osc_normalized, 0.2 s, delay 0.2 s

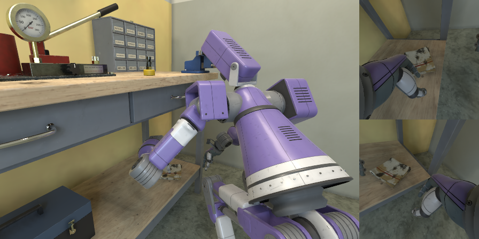R 424 55 367, -14 36 -92, 97 -13 -20, 21, tips 15 22 124, 15 72 125, 6 43 74, -10 40 66. L 452 269 365, -23 -23 -95, -97 12 20, 21, tips 15 -22 124, 15 -73 125, 6 -43 74, -10 -40 66. Camera -492 464 939, 93 -25 -27, -26 -97 1

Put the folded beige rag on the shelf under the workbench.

done
